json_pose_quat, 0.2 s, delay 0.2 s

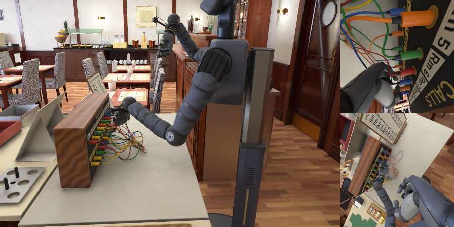R 398 -129 519, -2 91 -41, 32 -38 -87, 11, tips 17 29 106, 17 66 108, 6 43 74, -10 41 66, -21 39 59. L 635 -29 182, 79 -62 -1, 7 7 99, 5, tips 17 -32 106, 18 -62 107, 6 -43 71, -10 -40 62, -22 -40 55. Camera -26 1197 635, 25 -92 -31, -96 -26 1
{"right": {"position": [0.398, -0.129, 0.519], "rotation": [0.537, -0.828, -0.140, -0.081], "gripper": 0.011, "thumb": [0.017, 0.029, 0.106], "index": [0.017, 0.066, 0.108], "middle": [0.006, 0.043, 0.074], "ring": [-0.010, 0.041, 0.066], "little": [-0.021, 0.039, 0.059]}, "left": {"position": [0.635, -0.029, 0.182], "rotation": [0.648, 0.623, 0.343, 0.274], "gripper": 0.005, "thumb": [0.017, -0.032, 0.106], "index": [0.018, -0.062, 0.107], "middle": [0.006, -0.043, 0.071], "ring": [-0.010, -0.040, 0.062], "little": [-0.022, -0.040, 0.055]}}

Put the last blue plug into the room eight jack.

{"right": {"position": [0.398, -0.129, 0.520], "middle": [0.006, 0.044, 0.074]}, "left": {"position": [0.632, -0.031, 0.181], "rotation": [0.648, 0.623, 0.343, 0.273], "gripper": 0.012, "thumb": [0.017, -0.027, 0.107], "index": [0.017, -0.067, 0.108], "middle": [0.006, -0.043, 0.074], "ring": [-0.009, -0.040, 0.069], "little": [-0.021, -0.039, 0.063]}}
